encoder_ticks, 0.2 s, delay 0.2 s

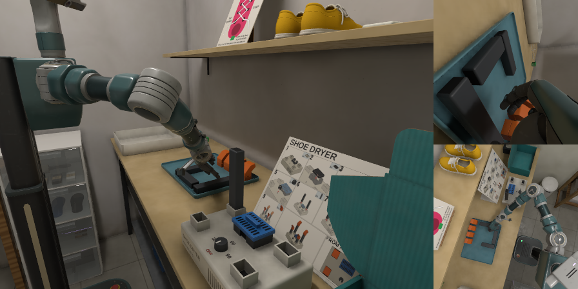R joints 88 59 -127 103 140 -3 -118, 540 -166 74, 63 2 -77, -4 100 0, 48, tips 15 15 125, 24 78 126, 7 79 126, -10 41 66, -21 39 60. Torso joints 750. Base. Camera 93 -1032 497, 45 84 -30, 88 -48 -1
3049,2719,605,3225,3642,2016,709,48,15,15,125,24,78,126,7,79,126,-10,41,66,-21,39,60,750,0,0,2048

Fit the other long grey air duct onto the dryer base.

2965,2709,668,3185,3622,2005,693,48,15,15,125,24,79,126,7,79,126,-10,41,66,-22,39,59,750,0,0,2048
